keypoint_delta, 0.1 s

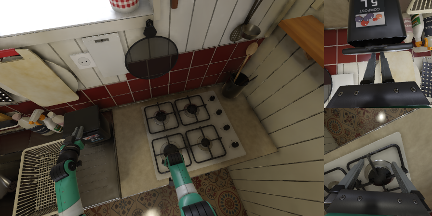R 54 851 63, 0 100 0, -97 0 23, 80. L -420 675 222, -27 52 81, -95 0 -31, 12. Base. Camera 924, 0 89 45, 100 0 0

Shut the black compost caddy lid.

R500500500 L499509500502504497502504497
